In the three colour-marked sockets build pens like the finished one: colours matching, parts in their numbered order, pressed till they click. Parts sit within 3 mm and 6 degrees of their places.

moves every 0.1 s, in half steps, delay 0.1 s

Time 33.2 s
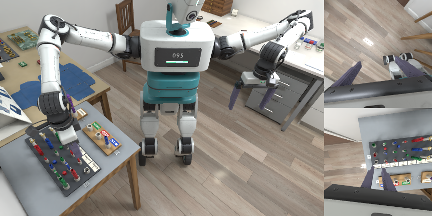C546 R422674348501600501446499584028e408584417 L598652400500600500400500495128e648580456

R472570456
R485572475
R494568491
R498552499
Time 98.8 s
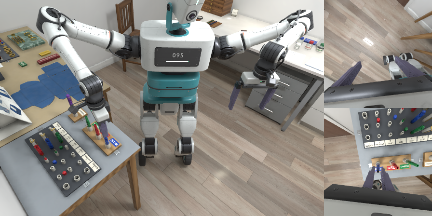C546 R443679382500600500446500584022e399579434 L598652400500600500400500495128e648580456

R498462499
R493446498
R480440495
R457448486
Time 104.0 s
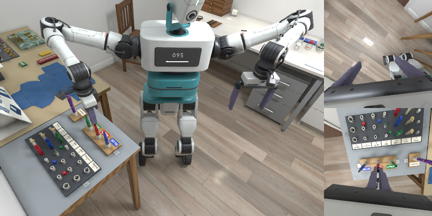C546 R429675395500600500446500584008e386596456 L598652400500600500400500495128e648580456

R500500500
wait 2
R500502500
R500506500
R500510500
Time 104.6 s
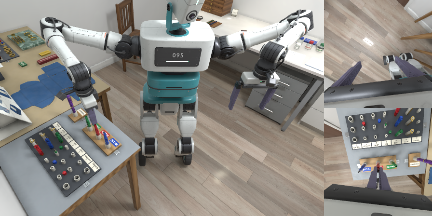C546 R429676395500600500446500584008e386597456 L598652400500600500400500495128e648580456

R500512500
R500512500
R500510500
R499510498
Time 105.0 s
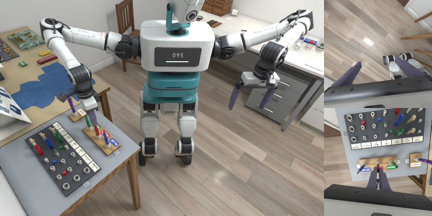C546 R429678395500600500446500584008e386598455 L598652400500600500400500495128e648580456

R499512498
R500512500
R501514502
R498516501
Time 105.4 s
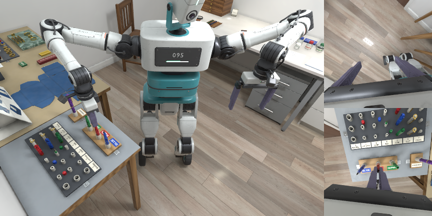C546 R429679394500600499446501584008e386598455 L598652400500600500400500495128e648580456

R498520501
R501526502
R498502501
hold
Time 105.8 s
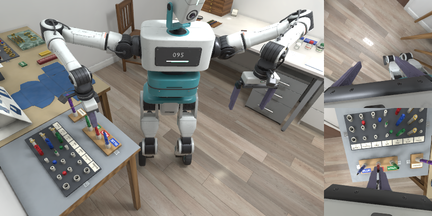C546 R429679394500600499446501584008e386598455 L598652400500600500400500495128e648580456

hold
hold
hold
hold
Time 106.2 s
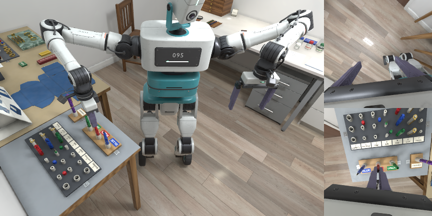C546 R429679394500600499446501584008e386598455 L598652400500600500400500495128e648580456

R501502502
hold
R501502502500500500514
hold
hold
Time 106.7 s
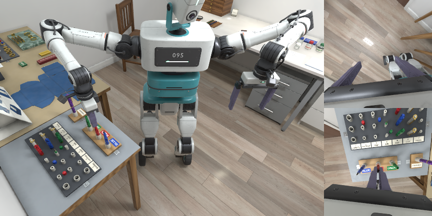C546 R429679394500600499446501584008e386598455 L598652400500600500400500495128e648580456

hold
hold
hold
R500494500
R500480500
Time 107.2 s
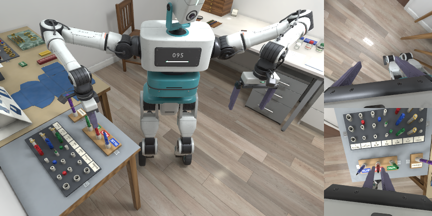C546 R429679394500600499446501584022e386598455 L598652400500600500400500495128e648580456

R498466499
R495456497
R480454489
R456464474
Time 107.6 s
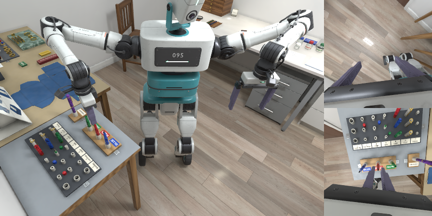C546 R427671393500600499446501584022e386595457 L598652400500600500400500495128e648580456

R433480464
R418496453
R410512449
R408526447
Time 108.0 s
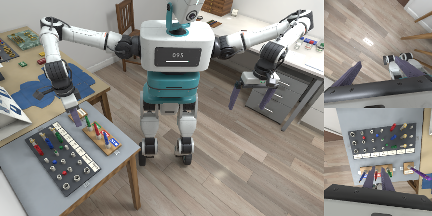C546 R411669384501600500446501584022e386597455 L598652400500600500400500495128e648580456

R410536449
R417548451
R426562455
R439576464
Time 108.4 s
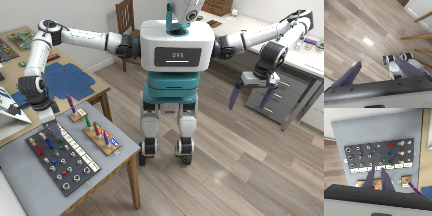C546 R394677374501600500446500584022e387597449 L598652400500600500400500495128e648580456

R458582474
R478580487
R495568495
R499548498
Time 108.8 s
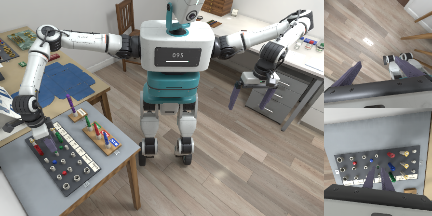C546 R387696370500600500446500584022e389599439 L598652400500600500400500495128e648580456

R501530498
R502518499
R500510500
hold
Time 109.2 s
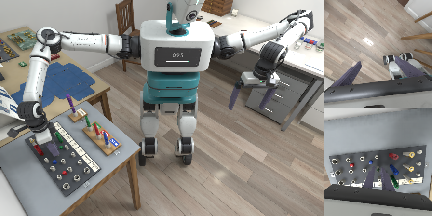C546 R387700370500600499446501584022e389600438 L598652400500600500400500495128e648580456

hold
hold
R500500500500500500478
hold
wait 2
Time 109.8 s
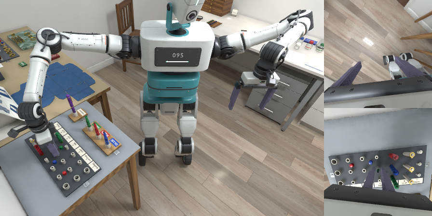C546 R387700370500600499446501584009e389600438 L598652400500600500400500495128e648580456

hold
hold
R500494500
R500480500
R503460503
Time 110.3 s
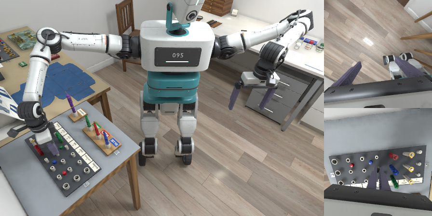C546 R387698370500600499446501584008e389600439 L598652400500600500400500495128e648580456

R511436512
R518424522502500499500
R523430533e484520550
R527442541
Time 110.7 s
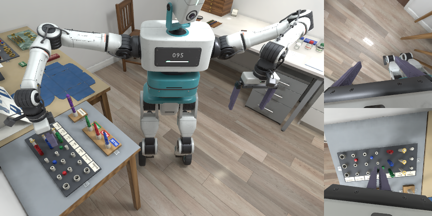C546 R390684374500600499446501584008e386601448 L598652400500600500400500495128e648580456

R529452540e485542547
R528462536e493518535
R527472534e501480527
R525476533e505458528
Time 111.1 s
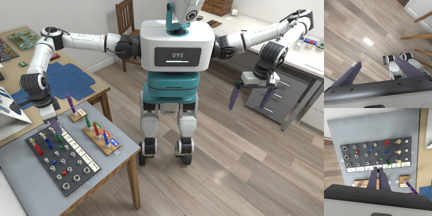C546 R396675382500600499446501584008e384604456 L598652400500600500400500495128e648580456

R526476535e508454531
R535470549
R551468567
R561474577
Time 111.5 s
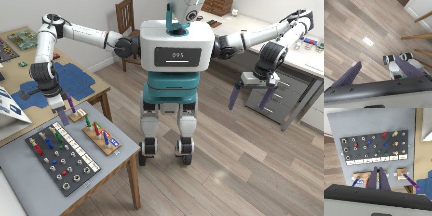C546 R404669393500600499446500584008e387592466 L598652400500600500400500495128e648580456

R561486577
R547506562
R531524541
R518532520
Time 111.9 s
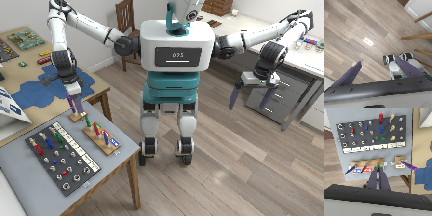C546 R414670406500600500446500584008e392584476 L598652400500600500400500495128e648580456

R506530507
R502524501
R499514498
R500506500
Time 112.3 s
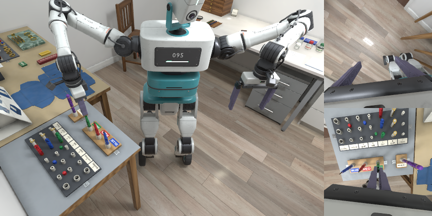C546 R415675407500600500446500584008e391585475 L598652400500600500400500495128e648580456

hold
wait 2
R498502499
R498506499
R500510500
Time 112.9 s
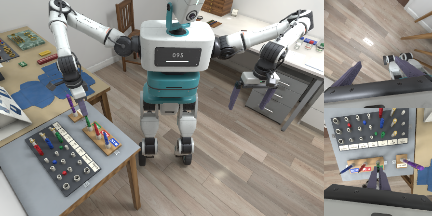C546 R415675407500600500446500584008e391585475 L598652400500600500400500495128e648580456

R500510500
R500512500
R500512500
R500512500
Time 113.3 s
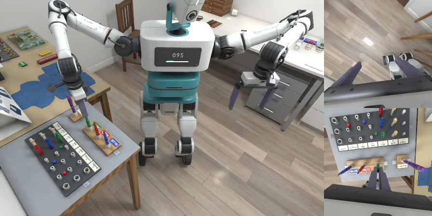C546 R415678407500600500446500584008e390586474 L598652400500600500400500495128e648580456

R500512500
R502510499
R502512501
R500518500
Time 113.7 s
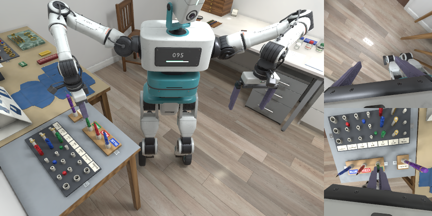C546 R415679407500600500446500584008e390586473 L598652400500600500400500495128e648580456

R501522502
R498502501
hold
hold
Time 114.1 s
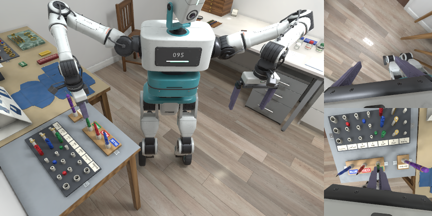C546 R415679407500600500446500584008e390586473 L598652400500600500400500495128e648580456

R502502501
hold
R500502500
R500500500
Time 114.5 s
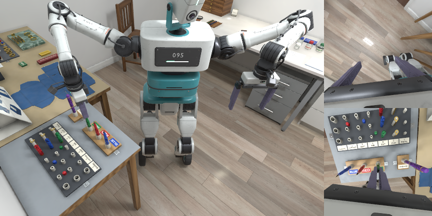C546 R415679407500600500446500584008e390586473 L598652400500600500400500495128e648580456

hold
hold
hold
R500500500500500500521
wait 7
R500498500
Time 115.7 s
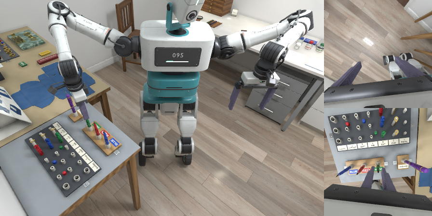C546 R415679407500600500446500584029e390586473 L598652400500600500400500495128e648580456

R500488500
R498472501
R491456496
R482446488
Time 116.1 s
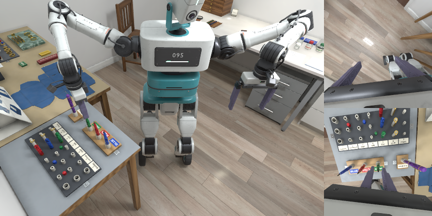C546 R415675407500600500446500584029e391585475 L598652400500600500400500495128e648580456

R465452476
R447468462
R429492450
R419510442
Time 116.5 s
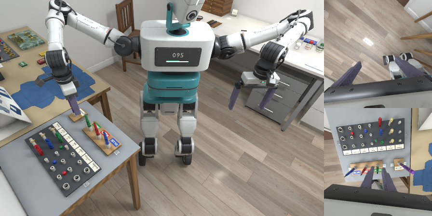C546 R406666400501600500446501584029e389588472 L598652400500600500400500495128e648580456

R417526441
R421538442
R424548445
R429556448
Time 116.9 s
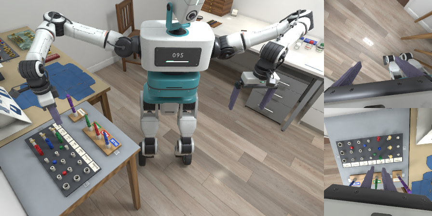C546 R388672388501600500446500584029e385600461 L598652400500600500400500495128e648580456

R439564458
R455568468
R475566482
R492560492
